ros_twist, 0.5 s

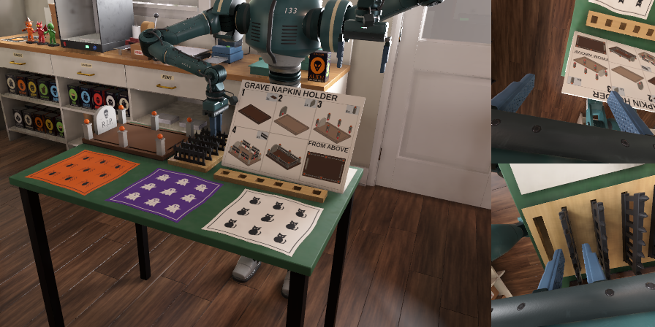R 321 -127 67, 0 0 -100, 100 1 0, 28. L 374 371 374, 0 0 -100, 0 -100 0, 110. Base. Camera 1633 599 634, -82 -38 -42, -43 90 2

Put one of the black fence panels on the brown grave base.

right_twist: {linear: {x: 0.000, y: -0.001, z: -0.047}, angular: {x: 0.00, y: 0.00, z: 0.00}}
right_gripper: {position: 0.028}
left_twist: {linear: {x: 0.000, y: 0.000, z: 0.000}, angular: {x: 0.00, y: 0.00, z: 0.00}}
left_gripper: {position: 0.110}
cmd_vel: {linear: {x: 0.000, y: 0.000}, angular: {z: 0.000}}
